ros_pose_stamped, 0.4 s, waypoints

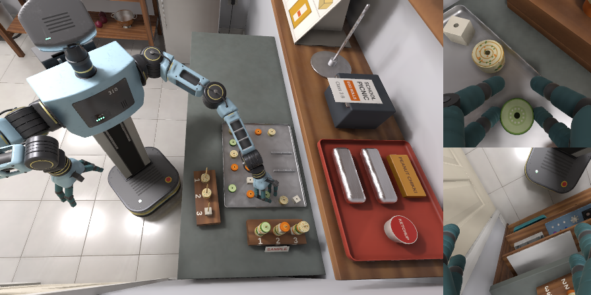R 302 -220 273, 0 0 -100, -39 92 0, 112, tips 19 -66 131, 19 66 131, -19 66 131, -19 -66 131. L 740 326 34, 64 4 -77, 7 -100 0, 25, tips 19 21 130, 19 -20 130, -19 -24 131, -19 25 131. Base. Camera 765 -105 1027, -31 38 -87, 68 73 8
right_pose: {position: {x: 0.3024, y: -0.2196, z: 0.2730}, orientation: {x: 0.199, y: -0.980, z: -0.001, w: 0.002}}
right_gripper: {position: 0.1117}
right_thumb: {thumb_x: 0.0186, thumb_y: -0.0659, thumb_z: 0.1311}
right_index: {index_x: 0.0186, index_y: 0.0657, index_z: 0.1312}
right_middle: {middle_x: -0.0186, middle_y: 0.0658, middle_z: 0.1312}
right_ring: {ring_x: -0.0186, ring_y: -0.0657, ring_z: 0.1312}
left_pose: {position: {x: 0.7403, y: 0.3261, z: 0.0343}, orientation: {x: -0.939, y: -0.030, z: -0.342, w: 0.012}}
left_gripper: {position: 0.0245}
left_thumb: {thumb_x: 0.0188, thumb_y: 0.0207, thumb_z: 0.1303}
left_index: {index_x: 0.0186, index_y: -0.0200, index_z: 0.1303}
left_middle: {middle_x: -0.0186, middle_y: -0.0244, middle_z: 0.1308}
left_ring: {ring_x: -0.0186, ring_y: 0.0246, ring_z: 0.1309}
base: {forward: 0.0000, left: 0.0000, turn_left: 0.000}

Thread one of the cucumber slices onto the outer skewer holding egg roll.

right_pose: {position: {x: 0.3020, y: -0.2194, z: 0.2733}, orientation: {x: 0.199, y: -0.980, z: 0.000, w: 0.002}}
right_middle: {middle_x: -0.0186, middle_y: 0.0657, middle_z: 0.1312}
left_pose: {position: {x: 0.7026, y: 0.3055, z: 0.1118}, orientation: {x: -0.939, y: 0.022, z: -0.343, w: -0.006}}
left_gripper: {position: 0.0236}
left_thumb: {thumb_x: 0.0190, thumb_y: 0.0202, thumb_z: 0.1301}
left_index: {index_x: 0.0186, index_y: -0.0191, index_z: 0.1300}
left_middle: {middle_x: -0.0186, middle_y: -0.0198, middle_z: 0.1295}
left_ring: {ring_x: -0.0186, ring_y: 0.0200, ring_z: 0.1295}
base: {forward: -0.0002, left: 0.0000, turn_left: 0.000}
